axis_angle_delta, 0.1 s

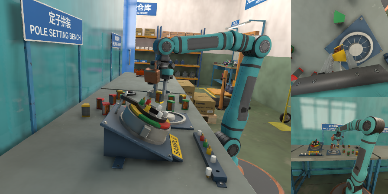R 415 277 120, 0 0 -100, -99 16 0, 37. Base. Camera 139 1194 321, 35 -91 -23, -93 -37 6

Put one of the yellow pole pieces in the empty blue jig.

position: -3.1 0.6 0.8; rotation: 0.04 0.00 1.00 11.5; gripper: 2.5
base: 0.0 0.0 0.0
